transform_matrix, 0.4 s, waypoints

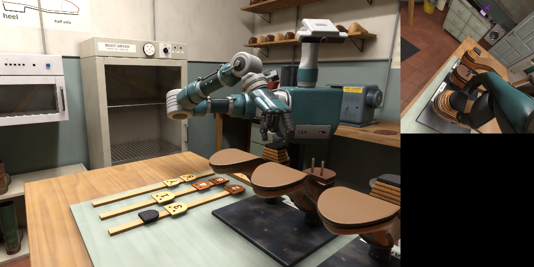R 410 -210 1033, 1 1 -100, 81 59 1, 49, tips 15 15 124, 24 79 126, 6 79 125, -10 40 63, -21 39 59. Base. Camera 1099 -395 1208, -97 -3 -23, -3 100 1
matrix: -0.585 0.811 0.011 0.410 0.811 0.585 0.007 -0.210 -0.001 0.013 -1.000 1.033; gripper: 0.049; thumb: 0.015 0.015 0.124; index: 0.024 0.079 0.126; middle: 0.006 0.079 0.125; ring: -0.010 0.040 0.063; little: -0.021 0.039 0.059
base: 0.000 0.000 0.000

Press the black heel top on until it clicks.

matrix: -0.585 0.811 0.011 0.411 0.811 0.585 0.008 -0.210 0.000 0.013 -1.000 1.024; gripper: 0.051; thumb: 0.015 0.014 0.125; middle: 0.006 0.079 0.126; ring: -0.010 0.040 0.066; little: -0.021 0.039 0.058
base: 0.000 0.000 0.001
